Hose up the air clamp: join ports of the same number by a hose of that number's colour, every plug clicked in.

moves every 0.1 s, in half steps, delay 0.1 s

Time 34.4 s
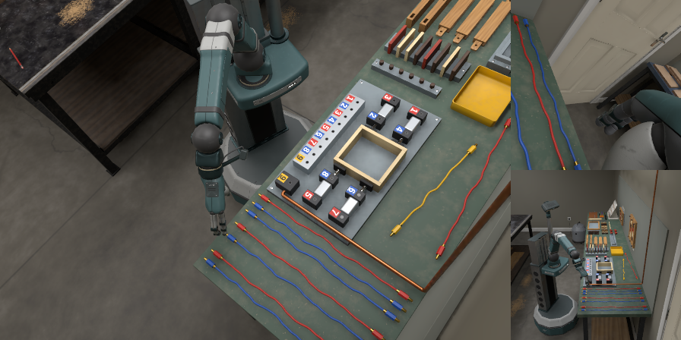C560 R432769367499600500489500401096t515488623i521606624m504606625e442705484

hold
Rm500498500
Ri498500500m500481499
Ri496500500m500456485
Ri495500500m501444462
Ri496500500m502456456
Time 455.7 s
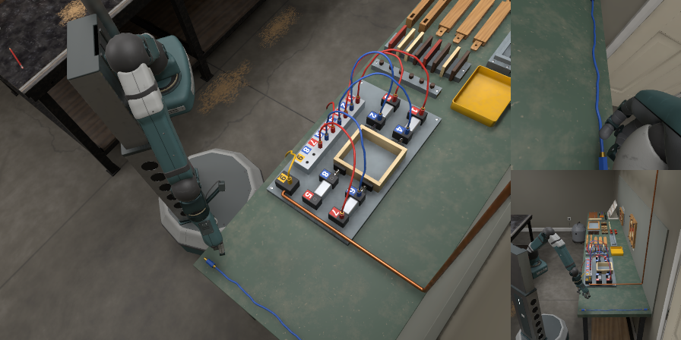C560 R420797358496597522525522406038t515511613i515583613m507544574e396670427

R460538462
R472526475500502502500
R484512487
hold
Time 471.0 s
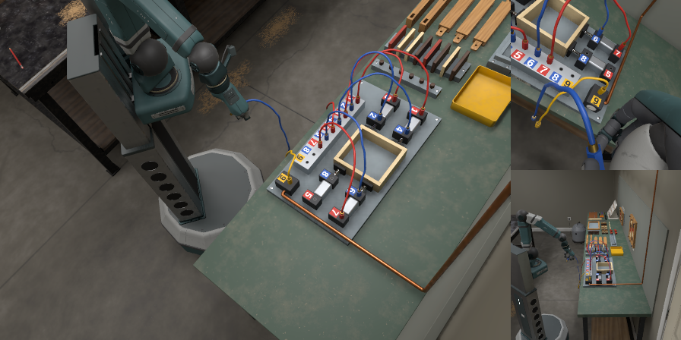C560 R446756440487593534556535425003t518533607i518557609m507544563e376645485

R563548462491522472500
R566544459491522470500
R568540457491520472500
R570536458493516472500
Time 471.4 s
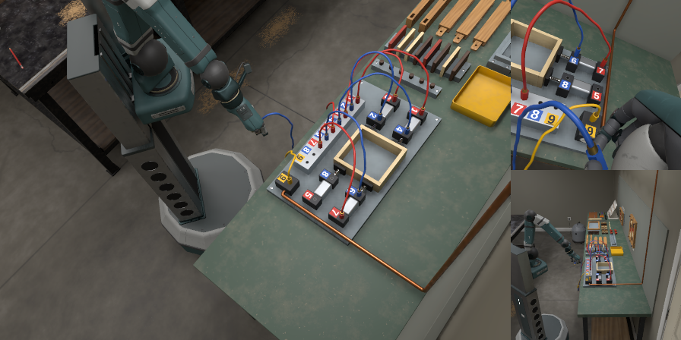C560 R459765433508595529550522416003t515534607i519557609m507545562e386646477

R570530458492514474500
R568528457494514475500
R571528456494514475500
R571528456494512475500
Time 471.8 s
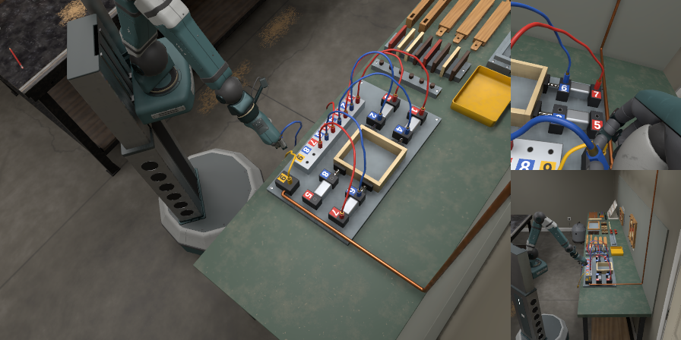C560 R476773423531592523543508410002t513534606i519557610m507545562e404652465

R571528456494512475500t507520488i505477481
R571530456497512473500
R571530456497512473500i504480484
R569530455497512473500
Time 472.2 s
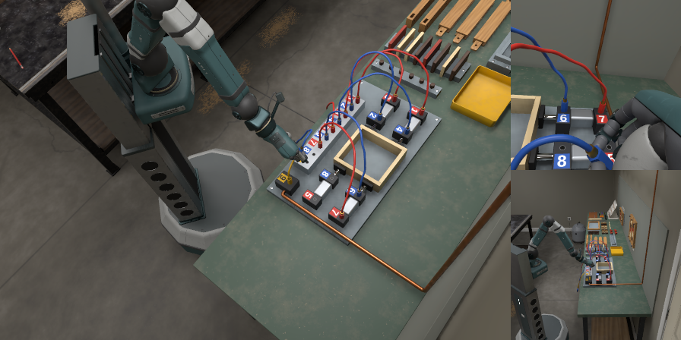C560 R492780414549586517536499407000t512535605i519555608m507545562e417661456

R569530453499510473500
R569530455499510473500
R561534464500510476500
R547538476502508478500
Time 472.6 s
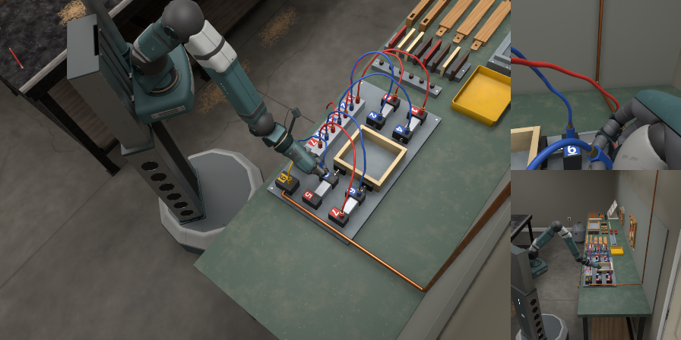C560 R507786405565575513528492404000t512535605i519556608m507545562e429673448

R526540490505508483500
R509540504508506489500t509519489
R500536510507504493500
R498530512505504495500
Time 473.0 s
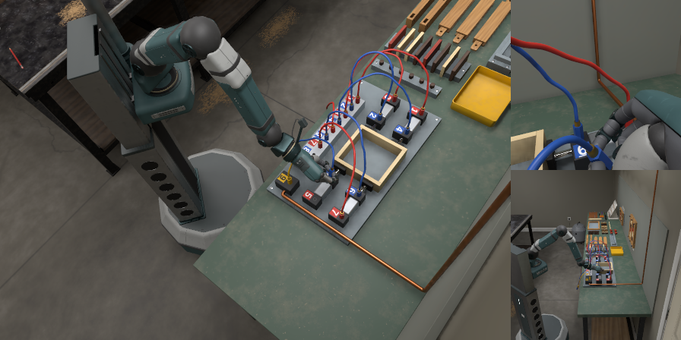C560 R511794405572569513523494403000t513535605i519556608m507545562e435681445

R499518508
R500506502
R498500500502500500500
hold
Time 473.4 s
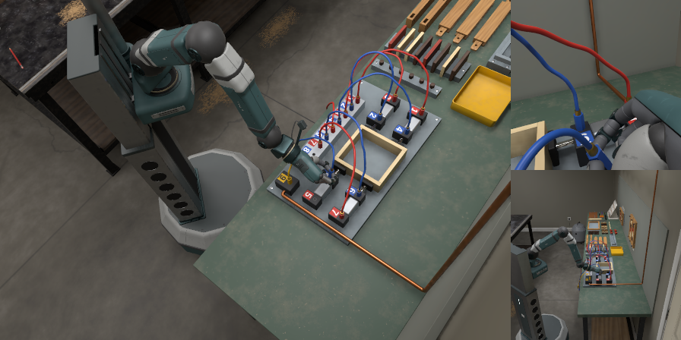C560 R511797406573567514522496403000t514535605i519556608m507545562e437684444

R500500498500500500500
hold
hold
hold
